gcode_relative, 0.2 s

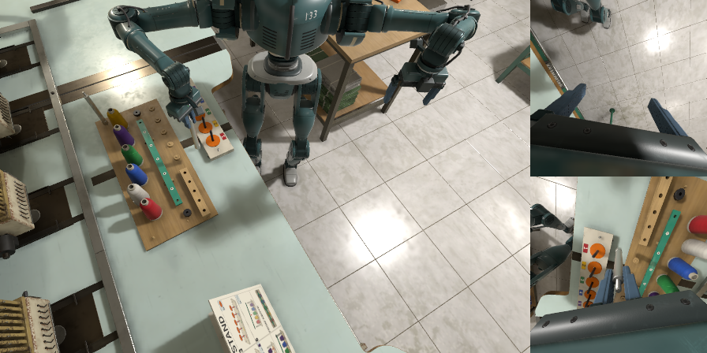R 377 -323 240, 0 -1 -100, 86 -51 0, 17. L 362 359 385, 0 0 -100, 0 100 0, 110. Base. Camera 997 -65 1068, -46 1 -89, -4 100 3

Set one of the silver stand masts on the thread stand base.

T1 G91 G1 X-12.9 Y34.3 Z-14.7 A0.0 B0.0 C0.0 S0.4
